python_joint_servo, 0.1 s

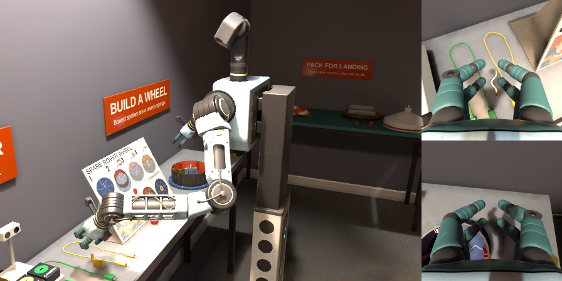R joints 19 82 -50 131 19 -61 154, 455 -338 167, 65 -17 -74, 0 -97 22, 20, tips 19 -18 131, 19 18 131, -19 18 131, -19 -18 131. L joints -27 28 41 99 73 -68 33, 380 492 100, 62 -25 -74, -38 -93 0, 20, tips 19 18 131, 19 -18 131, -19 -18 131, -19 18 131. Torso joints 796. Base. Camera -326 1339 762, 32 -90 -30, -94 -34 2
right.servo_j([0.333, 1.425, -0.876, 2.285, 0.324, -1.057, 2.681])
right.gripper.move(0.020)
right.move_thumb(0.019, -0.018, 0.131)
right.move_index(0.019, 0.018, 0.131)
right.move_middle(-0.019, 0.018, 0.131)
right.move_ring(-0.019, -0.018, 0.131)
left.servo_j([-0.463, 0.497, 0.709, 1.727, 1.266, -1.195, 0.570])
left.gripper.move(0.020)
left.move_thumb(0.019, 0.018, 0.131)
left.move_index(0.019, -0.018, 0.131)
left.move_middle(-0.019, -0.018, 0.131)
left.move_ring(-0.019, 0.018, 0.131)
torso.move(0.796)
base.move(0.000, 0.000, 0.000)

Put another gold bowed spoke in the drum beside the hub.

right.servo_j([0.333, 1.421, -0.877, 2.284, 0.319, -1.061, 2.682])
right.move_thumb(0.019, -0.018, 0.130)
right.move_index(0.019, 0.019, 0.131)
left.servo_j([-0.463, 0.491, 0.704, 1.720, 1.260, -1.185, 0.563])
